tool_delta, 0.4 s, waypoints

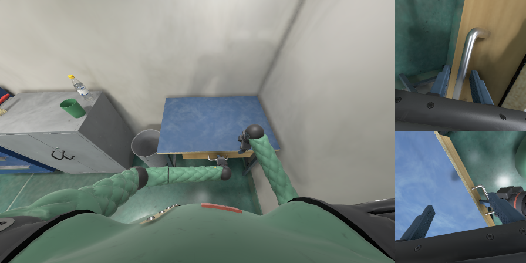R 283 743 429, -1 97 24, -26 22 -94, 100. L 158 949 420, -4 67 74, 0 -74 67, 36. Base. Camera 1655, 0 81 58, 100 0 0

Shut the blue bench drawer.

R500500500 L500499476500500500503 B500500500
